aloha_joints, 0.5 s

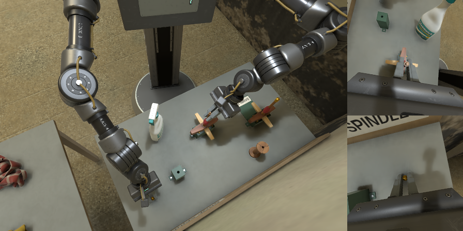R joints 78 12 -114 48 -36 -1 -70, 744 -157 746, 44 18 -88, 38 -93 0, 13. L joints 87 38 -98 116 -50 -8 -90, 493 99 891, 15 -51 -85, -96 -28 0, 9. Torso joints 702. Base. Camera 775 -99 1604, -39 8 -92, 16 99 2
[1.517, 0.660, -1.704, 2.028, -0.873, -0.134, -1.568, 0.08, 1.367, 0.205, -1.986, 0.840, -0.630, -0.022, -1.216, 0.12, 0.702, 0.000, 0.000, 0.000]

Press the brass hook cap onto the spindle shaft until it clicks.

[1.520, 0.656, -1.704, 2.032, -0.883, -0.136, -1.559, 0.29, 1.367, 0.207, -1.986, 0.842, -0.630, -0.023, -1.216, 0.00, 0.701, 0.000, 0.000, 0.000]
